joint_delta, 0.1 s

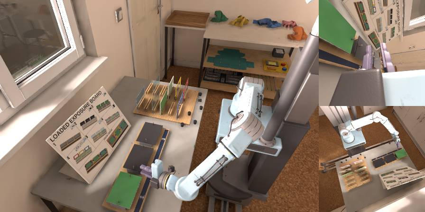R joints -88 74 -36 67 -78 68 33, 460 573 879, 97 -19 -16, 11 -24 96, 18. Torso joints 490. Base. Camera 238 1016 1665, 24 -72 -65, -95 -31 -1

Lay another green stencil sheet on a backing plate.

R510431492578549540572500 B500500500
